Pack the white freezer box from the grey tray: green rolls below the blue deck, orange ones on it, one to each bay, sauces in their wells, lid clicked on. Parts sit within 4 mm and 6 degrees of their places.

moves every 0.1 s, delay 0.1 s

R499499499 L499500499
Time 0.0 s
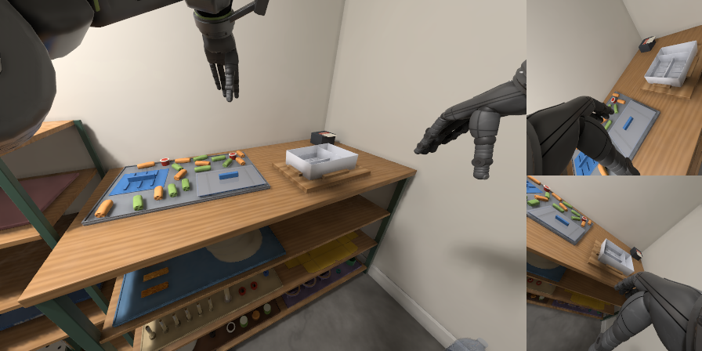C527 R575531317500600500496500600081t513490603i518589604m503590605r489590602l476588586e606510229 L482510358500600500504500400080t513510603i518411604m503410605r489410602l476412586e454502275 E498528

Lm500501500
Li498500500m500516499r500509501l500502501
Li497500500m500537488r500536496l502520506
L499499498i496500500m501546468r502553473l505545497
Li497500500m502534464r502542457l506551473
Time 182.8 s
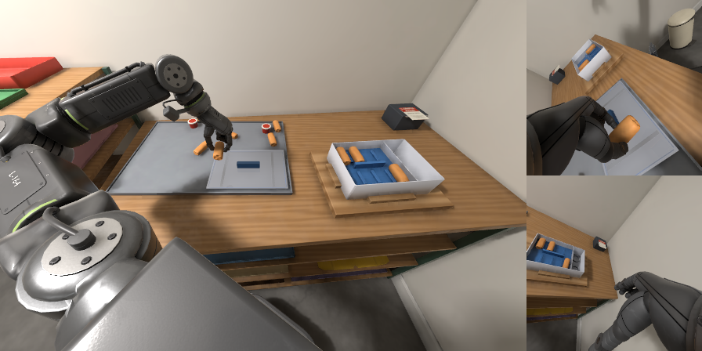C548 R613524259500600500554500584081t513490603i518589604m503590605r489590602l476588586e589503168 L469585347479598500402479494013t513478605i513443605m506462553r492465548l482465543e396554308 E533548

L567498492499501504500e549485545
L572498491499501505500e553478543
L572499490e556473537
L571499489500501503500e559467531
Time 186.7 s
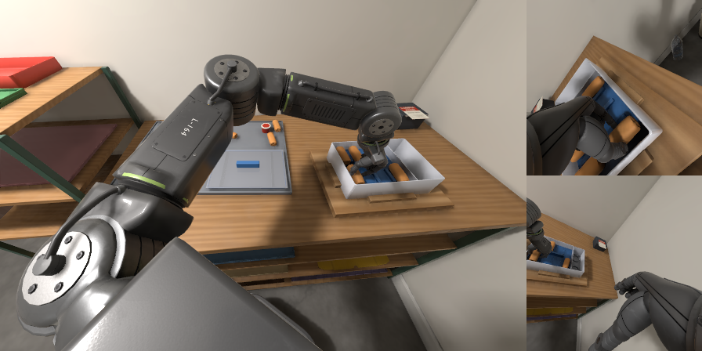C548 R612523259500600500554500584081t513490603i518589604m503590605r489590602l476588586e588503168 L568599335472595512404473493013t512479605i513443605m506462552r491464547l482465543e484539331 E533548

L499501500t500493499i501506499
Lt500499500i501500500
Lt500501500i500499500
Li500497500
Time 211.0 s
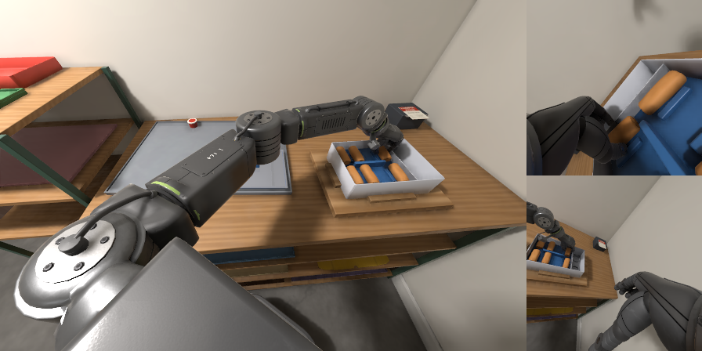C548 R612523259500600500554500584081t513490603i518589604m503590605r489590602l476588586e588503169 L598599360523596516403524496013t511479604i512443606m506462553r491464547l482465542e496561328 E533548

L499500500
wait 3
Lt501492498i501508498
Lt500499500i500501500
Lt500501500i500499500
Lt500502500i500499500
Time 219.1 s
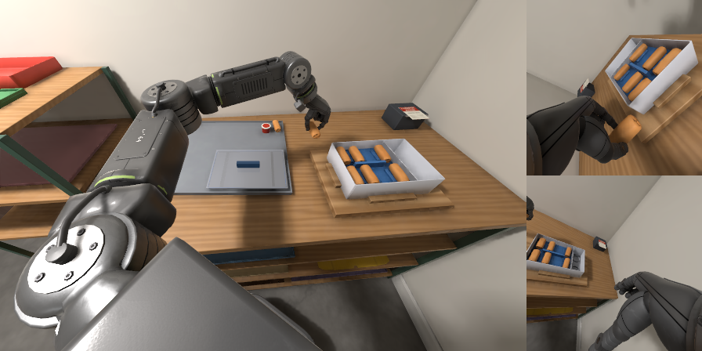C548 R612523259500600500554500584081t513490603i518589604m503590605r489590602l476588586e588503168 L543585372498599514401499488013t513479604i513443605m506462553r492465548l481465543e452550338 E533548

L556498456
L556499457500502499500e549494495
L556499457e549492491
L556499456500502500500
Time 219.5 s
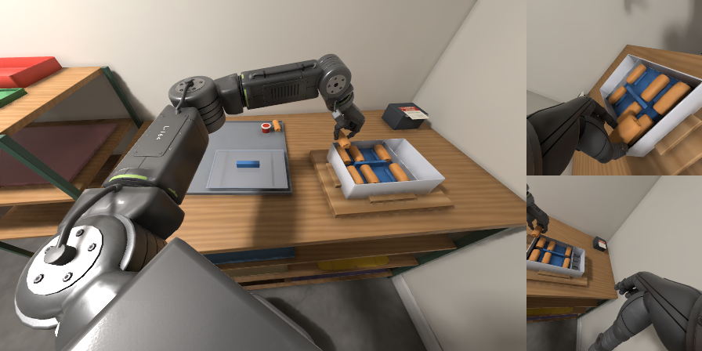C548 R612523259500600500554500584081t513490603i518589604m503590605r489590602l476588586e588503168 L562584358498599514401500489014t513479604i513443605m506462553r492465548l481465543e467548337 E533548

L555500456
L555501457500502499500
L546507463
L533515473500502499500
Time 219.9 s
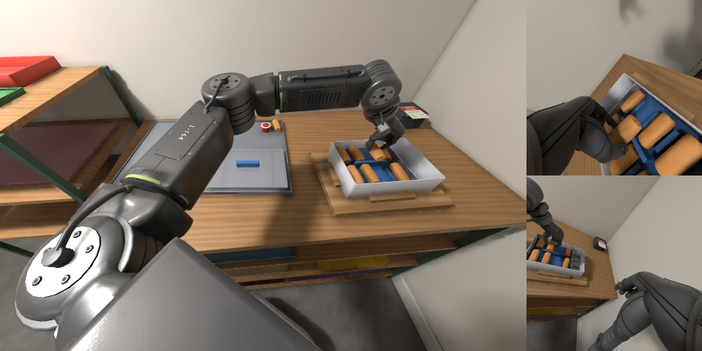C548 R612523259500600500554500584081t513490603i518589604m503590605r489590602l476588586e588502168 L581583344498599514400499491013t513479604i513443605m506462553r492465548l481465543e484546333 E533548

L518517485
L507512493
hold
Lt502488497r500499499
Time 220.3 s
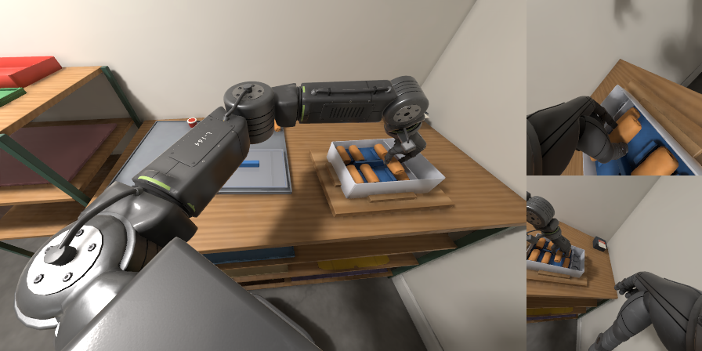C548 R612523259500600500554500584081t513490603i518589604m503590605r489590602l476588586e588502169 L590588337498599514400499493013t513479604i513443605m506462553r492465548l481465543e492548329 E533548

hold
hold
hold
hold
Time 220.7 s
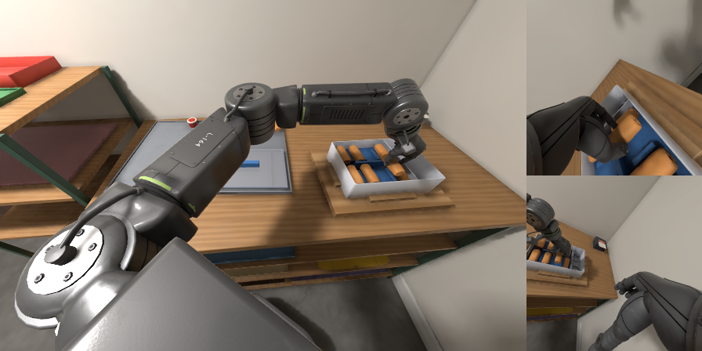C548 R612523259500600500554500584081t513490603i518589604m503590605r489590602l476588586e588502169 L590589337499599514400500493014t513479604i513443605m506462553r492464547l481465543e492549329 E533548

L497499501
hold
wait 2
L498505500
L498512500500499500500
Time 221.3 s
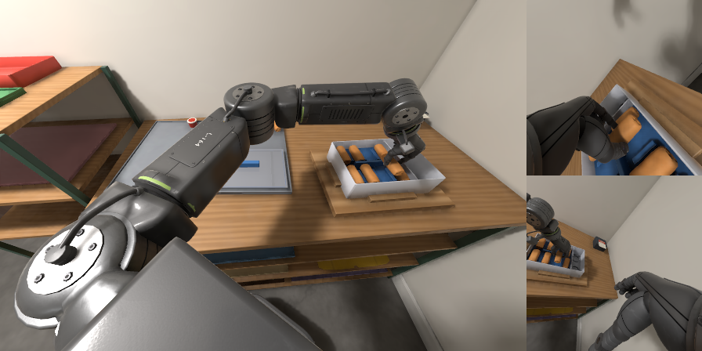C548 R612523259500600500554500584081t513490603i518589604m503590605r489590602l476588586e588502168 L590589337499599514400500493014t513479604i513443605m506462553r492464547l481465543e492549329 E533548

L498520501e499508501
L498524501e500509500
L498522500
L498517499
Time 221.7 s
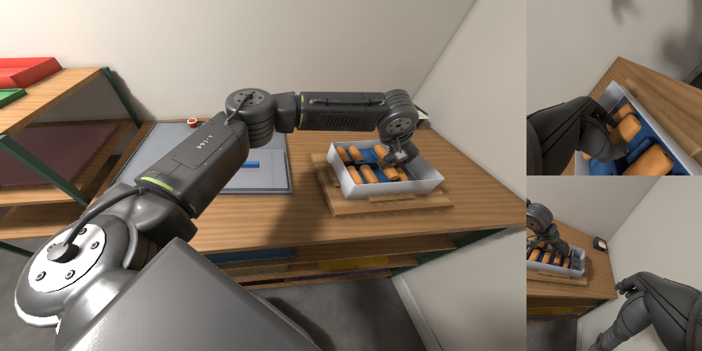C548 R612524259500600500554500584081t513490603i518589604m503590605r489590602l476588586e588503168 L589595337499599514400500492014t513479604i513443605m506462553r492464547l481465543e492552330 E533548

L499509499
hold
hold
hold
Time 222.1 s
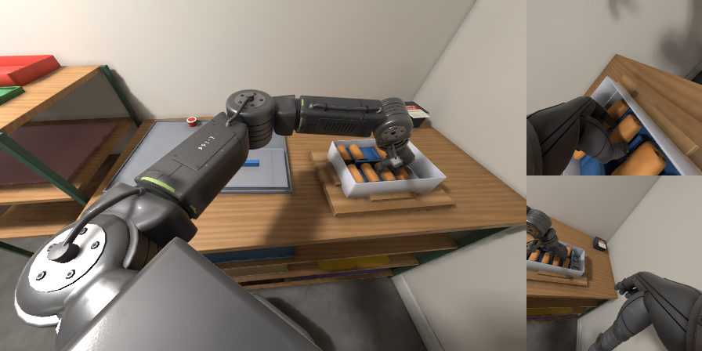C548 R612522259500600500554500584081t513490603i518589604m503590605r489590602l476588586e588502169 L589598337499599514400500492014t514479604i513443605m506462553r492464547l481465543e492552330 E533548

hold
Lt500494499i500506499
Lt501500500i500501500
Lt500501500i500499500
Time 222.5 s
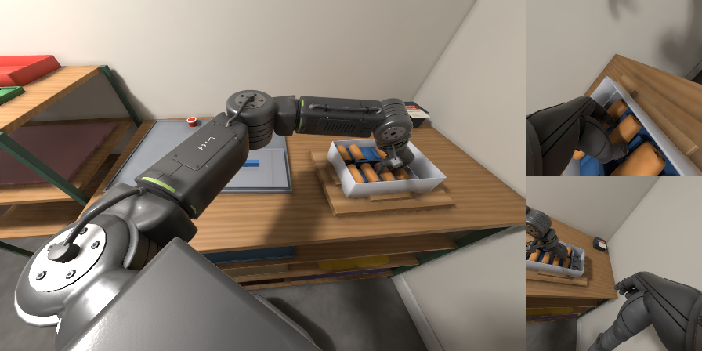C548 R612522259500600500554500584081t513490603i518589604m503590605r489590602l476588586e588502169 L589598337499599514400500492014t513479605i513443606m506462553r492464547l481465543e492552330 E533548

Lt500501500i501499500
Lt500502500i501498500
Lt500503500i500497500
hold
Lt500501500m500501504r500500501l500500501
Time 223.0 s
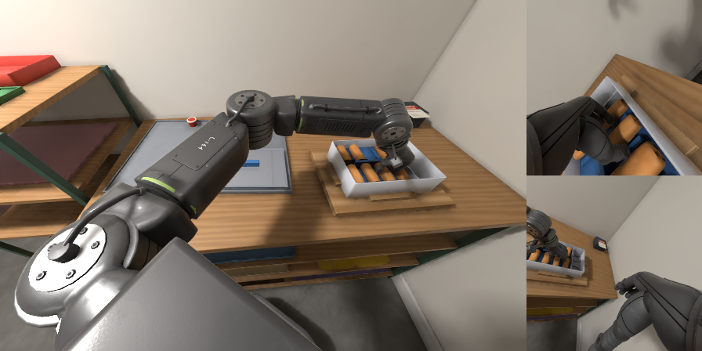C548 R612522259500600500554500584081t513490603i518589604m503590605r489590602l476588586e588502169 L589598337499599514400500492019t514483605i513439606m506462553r492464547l481465543e492552330 E533548

L498492500m500502506r500502505l501502504
L498480500501499500500t499500500m500501506r500501504l500501503
L491472508503499500500m499500505r500502504l500501505
L478472522505499500500m499499504r500502503l500501503
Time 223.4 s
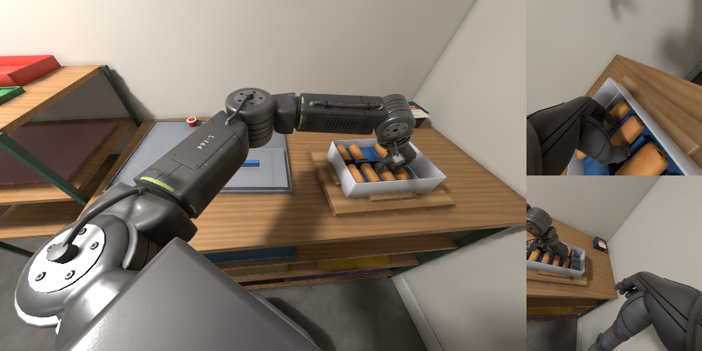C548 R612522259500600500554500584081t513490603i518589604m503590605r489590602l476588586e588502169 L589595337498599514400500492020t513483605i513439606m506464559r492465551l482466546e492551330 E533548

L465480536506499500500r500501503l501501503
L456488546506498500500e462495515
L453495550506498501500m500500501e460496513
L452498552506498501500r500500501l500500501
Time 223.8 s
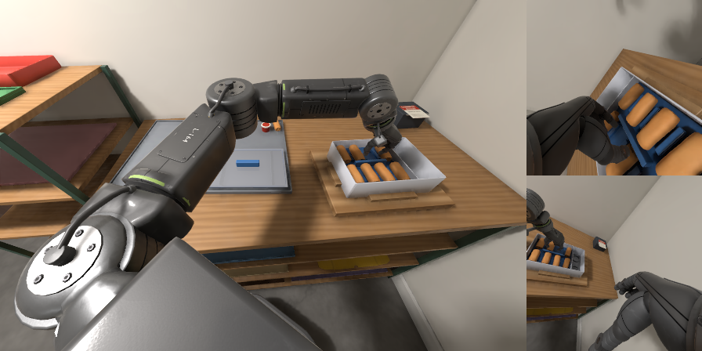C548 R612522259500600500554500584081t513490603i518589604m503590605r489590602l476588586e588502169 L579589349498598521400500490020t513483605i513438606m505463562r492467554l482467549e483548333 E533548

L452499551506499501500t500499500
L451499552506499501500
L451499552506499501500r500499501
L451500552506498501500e467503504
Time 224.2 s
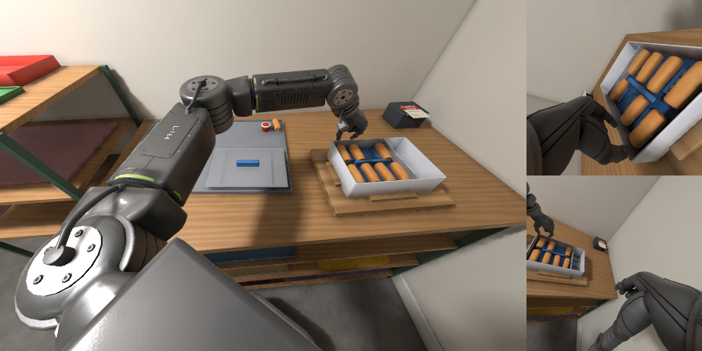C548 R612522259500600500554500584081t513490603i518589604m503590605r489590602l476588586e588502169 L563588367497596527401500489019t513483605i513438606m505463562r492467555l482467550e470548337 E533548

L451500552506498501500e471502503
L452500551506498501500
L451500551506499501500
L452500551506499501500
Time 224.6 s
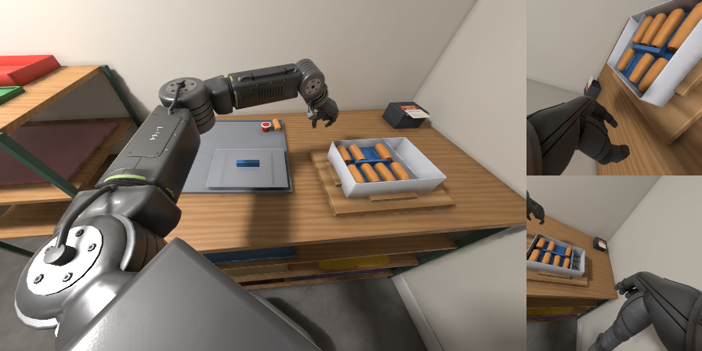C548 R612522259500600500554500584081t513490603i518589604m503590605r489590602l476588586e588502169 L547588384496594534401500487019t513483605i513438606m505463562r492466556l482467550e459549338 E533548

L452499552506499501500
L452500552506498501500
L452504551507498501500e489505499
L452509550507498501500
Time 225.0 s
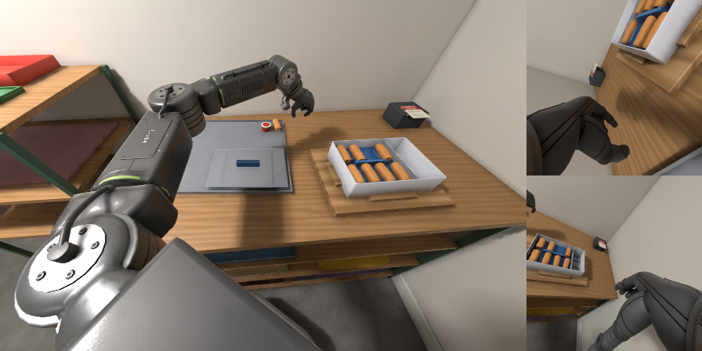C548 R612522259500600500554500584081t513490603i518589604m503590605r489590602l476588586e588502169 L531589402494592539401500486019t513483605i513438606m505463562r492466556l482467550e453552338 E533548

L456517546507499501500
L461528541506498501500
L471533530506498501500
L482534518505498501500
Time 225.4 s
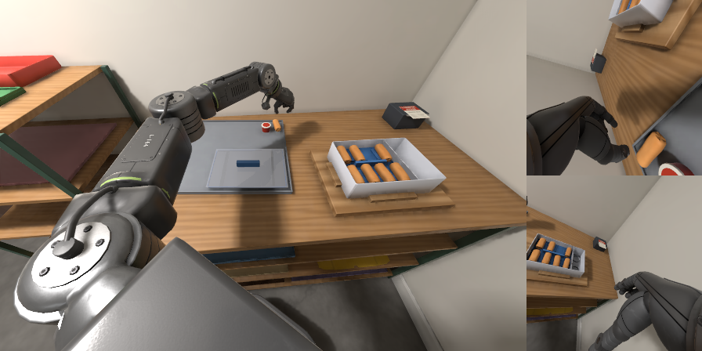C548 R612522259500600500554500584081t513490603i518589604m503590605r489590602l476588586e588502168 L517595418493589546401500484019t513483605i513438606m505463562r492466556l482467550e451556338 E533548

L492526507504499501500
hold
L499506499
L500501499501500500500
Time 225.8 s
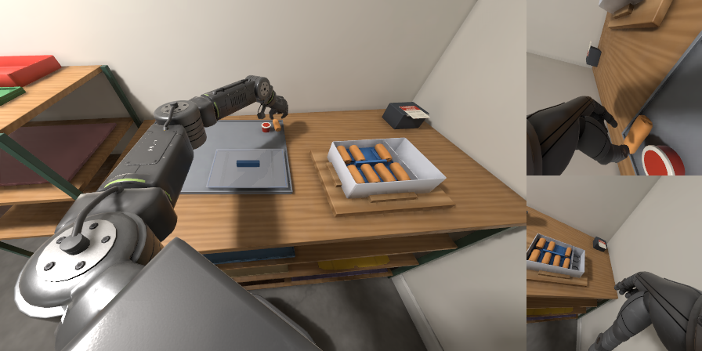C548 R612522259500600500554500584081t513490603i518589604m503590605r489590602l476588586e588502168 L514604421492587549401500483019t513483605i513438606m505463562r492466556l482467550e451561338 E533548

hold
hold
L501508500500501500500t500498500i500502500
L501516500t500499500
L501522500
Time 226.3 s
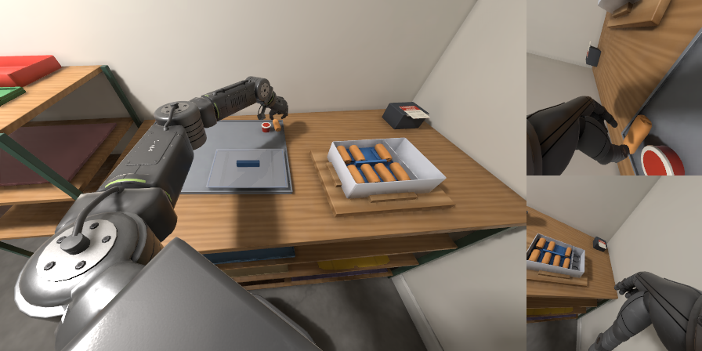C548 R612522259500600500554500584081t513490603i518589604m503590605r489590602l476588586e588502168 L514604421492587549401500483019t513482605i513439606m505463562r492466556l482467550e452561338 E533548

L501521500
L500514500
hold
hold
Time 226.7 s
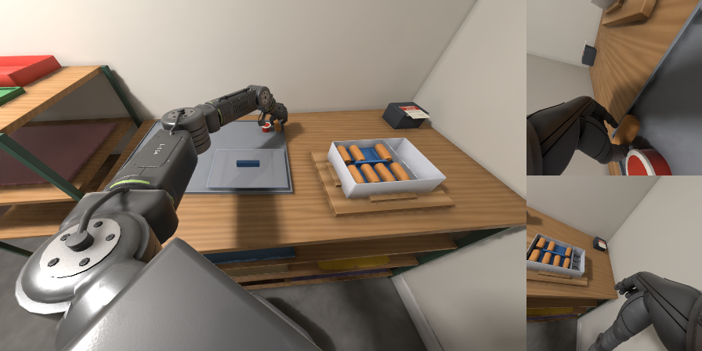C548 R612522259500600500554500584081t513490603i518589604m503590605r489590602l476588586e588502168 L515611422492587549401500484017t513482605i513440606m505463562r492466556l482467550e454565337 E533548

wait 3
L500499498
hold
L500499498
L500499498
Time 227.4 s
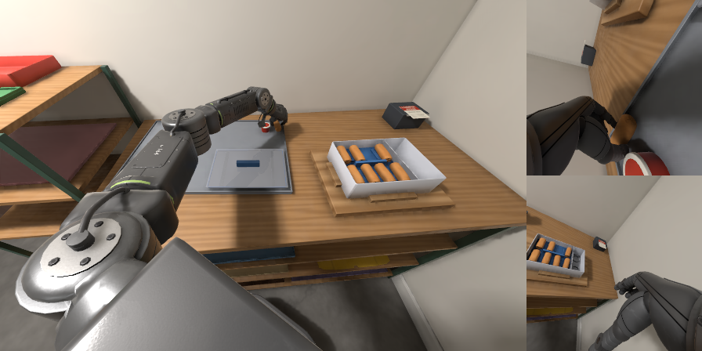C548 R612522259500600500554500584081t513490603i518589604m503590605r489590602l476588586e588502168 L515612422492587549401500484017t513482605i513440606m505463562r492466556l482467550e454565337 E533548

hold
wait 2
Lt500495500i500506500
hold
Lt500495500i500507500
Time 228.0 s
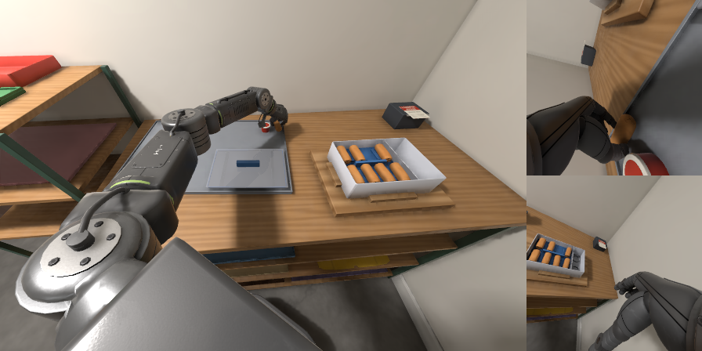C548 R612522259500600500554500584081t513490603i518589604m503590605r489590602l476588586e588502168 L515612421492587549401500484015t513480605i513442606m505463562r492466556l482467550e453565338 E533548

Lt500496499i500505499r500500499
Lt501491498i501510497m500500498r500500498l500500498
Lt501487496i502513495m500500497r500500497l501500498
L500492499i502512496l501500498
L500480498500501500500m500500497r500500498l501500498
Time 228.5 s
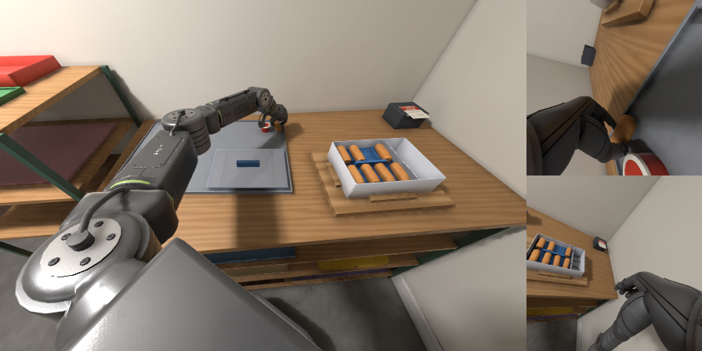C548 R612522259500600500554500584081t513490603i518589604m503590605r489590602l476588586e588502168 L515612421492587549401500484013t513480605i513444605m505463560r492466553l482467548e453565337 E533548

L505466494t501487497r500500498e496481501
L514456486500501500500m500500497r500500498l500500498
L525453477500501500500
L534456469500501500500m500500497r500500498l500500498
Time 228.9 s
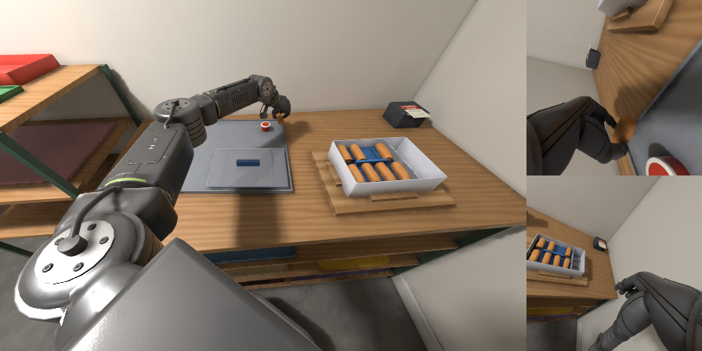C548 R612521259500600500554500584081t513490603i518589604m503590605r489590602l476588586e588502168 L518600419492587550401500485013t513479604i513444605m505463557r492466551l483467546e452559338 E533548

L541462463500502500500
L545468460m500500498r500500498l500499498
L547473458
L549478457500501499500m500499498r500499498e520484500
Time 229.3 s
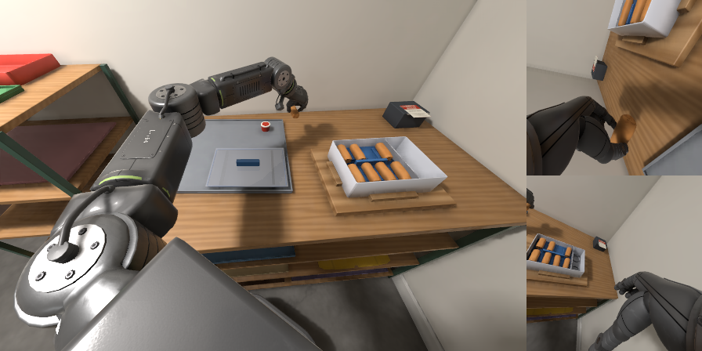C548 R612521259500600500554500584081t513490603i518589604m503590605r489590602l476588586e588502169 L531588408493586550401500487013t513479604i513444605m505463554r492466549l482466544e453552338 E533548

L549483456500502499500
L551488455
L551493454500502500500
L551496455r499499499l500499499
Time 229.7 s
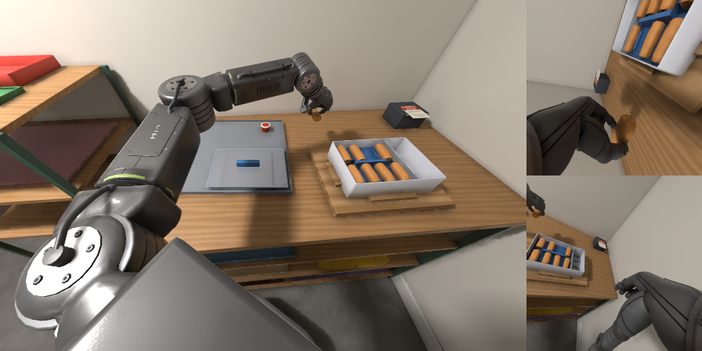C548 R612522259500600500554500584081t513490603i518589604m503590605r489590602l476588586e588502169 L548583393494586550401500488014t513479604i513444605m505462553r492465548l482466544e459548338 E533548

L551498455500502500500e536492494
L551499454
L551499454
L550499455500502499500
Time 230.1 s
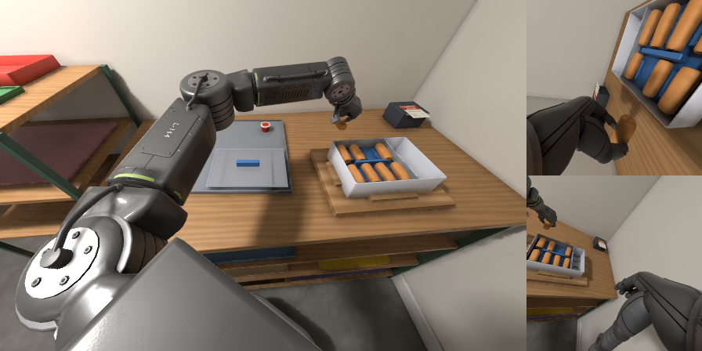C548 R612522259500600500554500584081t513490603i518589604m503590605r489590602l476588586e588502169 L565583378495586550401500490014t513479604i513444605m505462553r491465547l482465543e471545336 E533548

L550500455
L549502456500502500500
L542507462e540501483
L529515473500502500500
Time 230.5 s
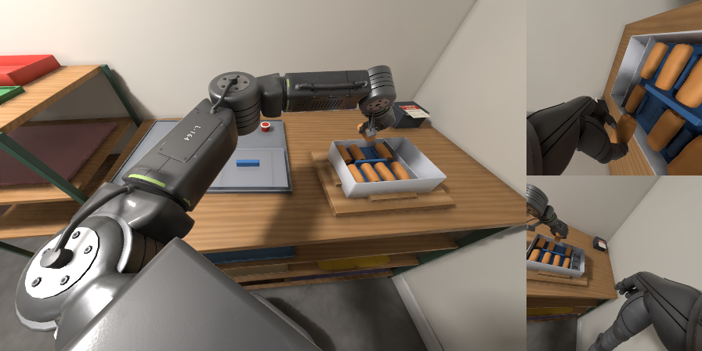C548 R612522259500600500554500584081t513490603i518589604m503590605r489590602l476588586e588502169 L583583364496587550400500492014t513479604i513444605m505462553r491465547l482465543e485545332 E533548

L515517484
hold
hold
hold
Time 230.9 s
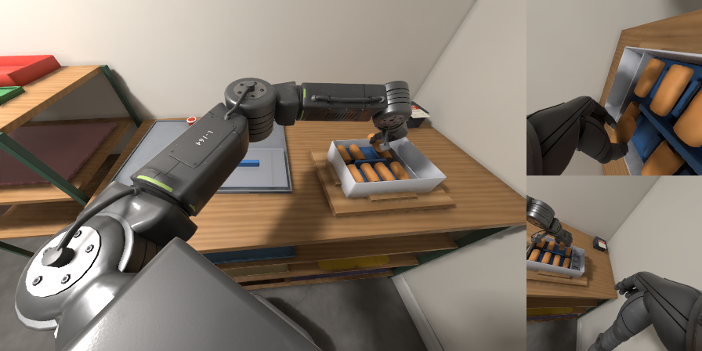C548 R612522259500600500554500584081t513490603i518589604m503590605r489590602l476588586e587502169 L588588359496587550400500493014t513479604i513444605m505462553r491465547l482465543e492547329 E533548

hold
hold
L499499500
Re502495500 L498503501
L498509501499499500500
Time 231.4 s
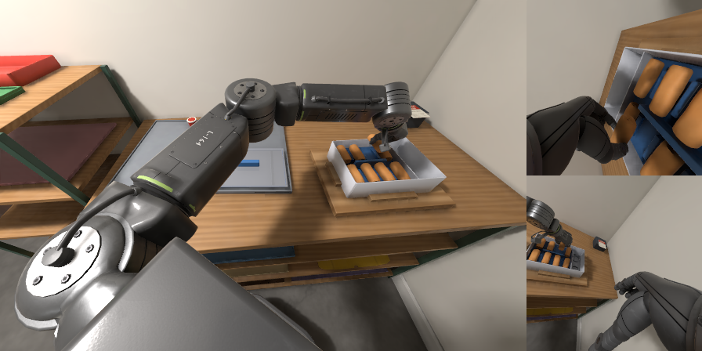C548 R612522259500600500554500584081t513490603i518589604m503590605r489590602l476588586e588502169 L588588359496587550400500493014t513479604i513444605m505462553r491465547l482465543e492547329 E533548

L497516501
L498522500
L498523500
L498519500
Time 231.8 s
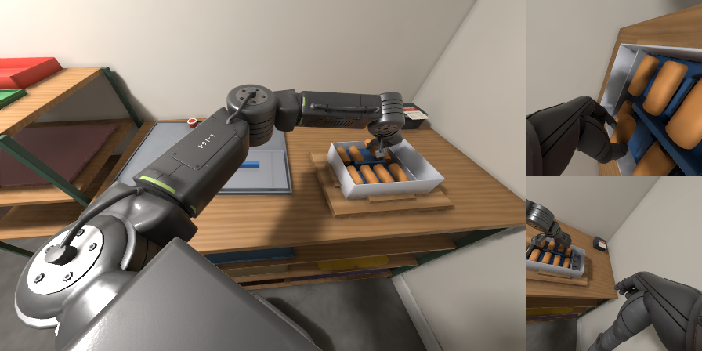C548 R612524259500600500554500584081t513490603i518589604m503590605r489590602l476588586e588503168 L588594359496587549400500492014t513479604i513444605m505462553r491465547l482465543e492550329 E533548

L498513500
hold
hold
hold
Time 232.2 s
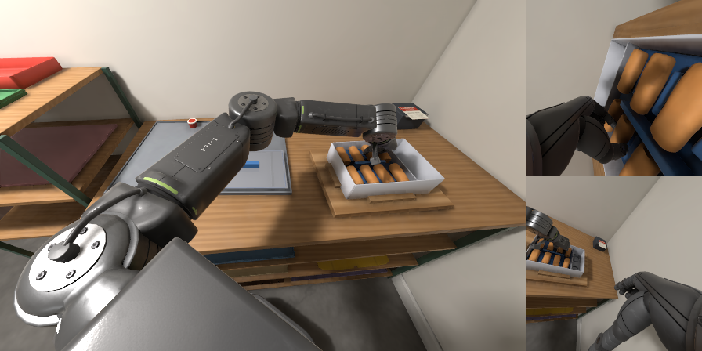C548 R612524259500600500554500584081t513490603i518589604m503590605r489590602l476588586e588503168 L588600359496587549400500492014t513479604i513444605m505462553r491465547l482465543e492553329 E533548

L499500499
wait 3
L498499500
hold
hold
L498500500t501493499i500506499
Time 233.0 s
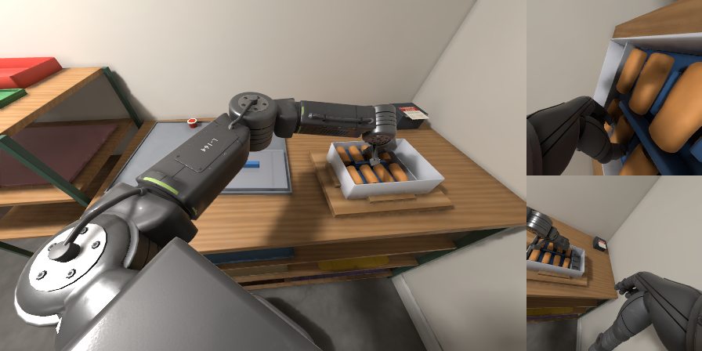C548 R612523259500600500554500584081t513490603i518589604m503590605r489590602l476588586e588503168 L588600359496587549400500492014t513479604i513444605m505462553r491465547l482465543e493553330 E533548

Lt500499500i500501500
Lt500501500i500499500
Lt500502500i501499500
Lt500502500i500498500
Lt500502500i500497500
hold
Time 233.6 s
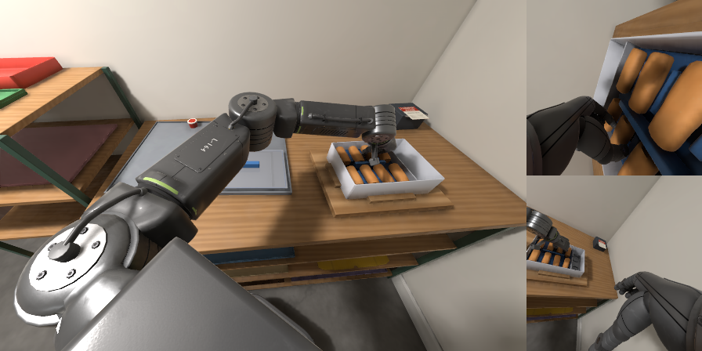C548 R612523259500600500554500584081t513490603i518589604m503590605r489590602l476588586e588503168 L588600359496587549400500492018t512483605i513441605m505462553r491465547l482465543e492553330 E533548

hold
Li500498500
Li501498500
L498492500499499499500i501498500
L498480500499498499500
L489470504499494499500m500501502r500500501l500500501
L473467510498489499500i499500500m500500505r500501503l500501503e481479507
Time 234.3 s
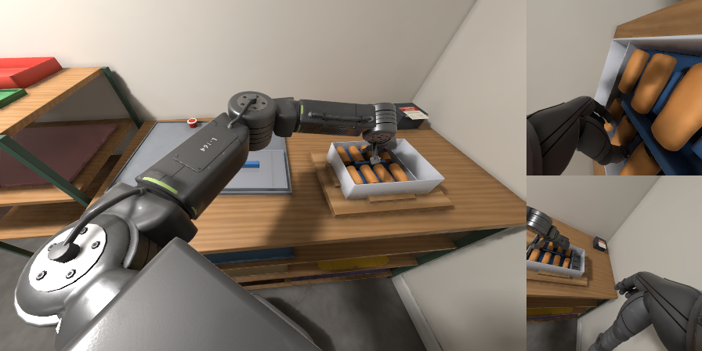C548 R612524259500600500554500584081t513490603i518589604m503590605r489590602l476588586e588503168 L588598359496587549400500491020t512483605i514438605m505462553r491465547l482465543e492553330 E533548

L455473518497485498500m500500505r500502506l500502505
L442483523497483498500m500500505r500501505l500501503
L435492526497483498500m500500504
L433497527496483498500m500501504r500499503l501500501
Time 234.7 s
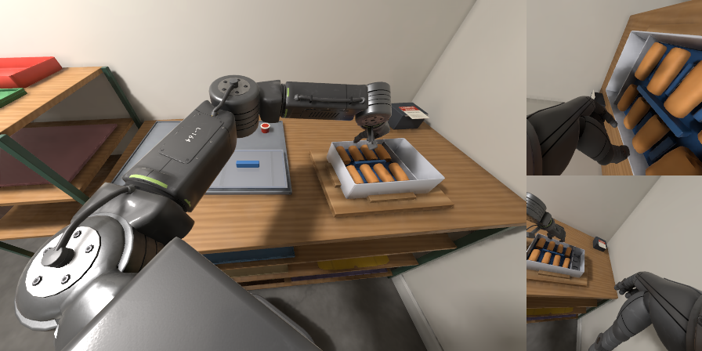C548 R612523259500600500554500584081t513490603i518589604m503590605r489590602l476588586e588503168 L576589364491589546403502477020t512483605i513438605m505463558r491466552l481467547e482546333 E533548

L432499528496484498500t500499500r500500502e446497510
L432499527497484498500r500500502l500500501
L432499527497484498500l500500501
L432500527497483498500l500500501
